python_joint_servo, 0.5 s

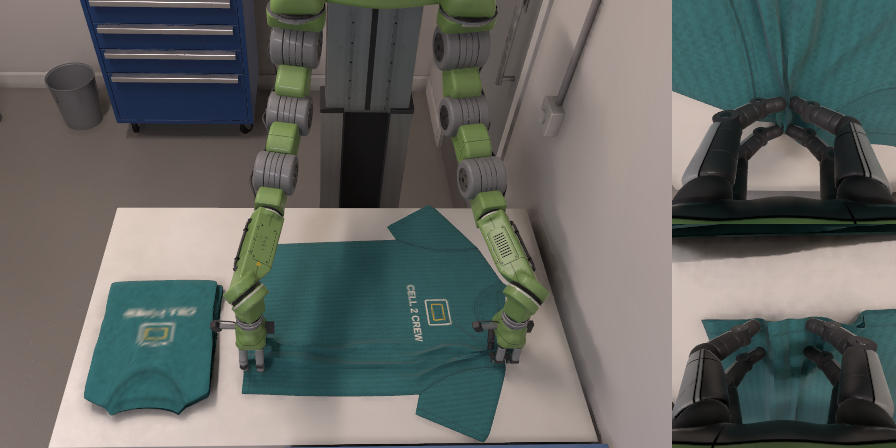R joints 10 35 27 22 148 102 -42, 639 -296 16, 0 0 -100, -100 -1 0, 49, tips 18 -33 147, 18 32 146, -18 32 146, -18 -31 146. L joints 10 36 22 30 147 106 136, 636 297 15, 0 0 -100, -100 0 0, 1, tips 18 12 143, 18 -6 141, -18 -8 142, -18 10 143. Torso joints 729. Base. Camera 1385 -154 1336, -66 3 -75, 2 100 3
right.servo_j([0.176, 0.619, 0.473, 0.390, 2.588, 1.783, -0.738])
right.gripper.move(0.049)
right.move_thumb(0.018, -0.033, 0.147)
right.move_index(0.018, 0.032, 0.146)
right.move_middle(-0.018, 0.032, 0.146)
right.move_ring(-0.018, -0.031, 0.146)
left.servo_j([0.178, 0.620, 0.385, 0.520, 2.561, 1.842, 2.382])
left.gripper.move(0.001)
left.move_thumb(0.018, 0.012, 0.143)
left.move_index(0.018, -0.006, 0.141)
left.move_middle(-0.018, -0.008, 0.142)
left.move_ring(-0.018, 0.010, 0.143)
torso.move(0.729)
base.move(0.000, 0.000, 0.000)

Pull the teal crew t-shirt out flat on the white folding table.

right.servo_j([0.176, 0.622, 0.465, 0.388, 2.591, 1.777, -0.735])
right.gripper.move(0.000)
right.move_thumb(0.018, 0.001, 0.137)
right.move_index(0.018, -0.010, 0.133)
right.move_middle(-0.018, -0.010, 0.132)
right.move_ring(-0.018, 0.011, 0.132)
left.servo_j([0.178, 0.623, 0.382, 0.518, 2.562, 1.840, 2.383])
left.gripper.move(0.046)
left.move_thumb(0.018, 0.031, 0.147)
left.move_index(0.018, -0.033, 0.147)
left.move_middle(-0.018, -0.027, 0.147)
left.move_ring(-0.018, 0.028, 0.147)
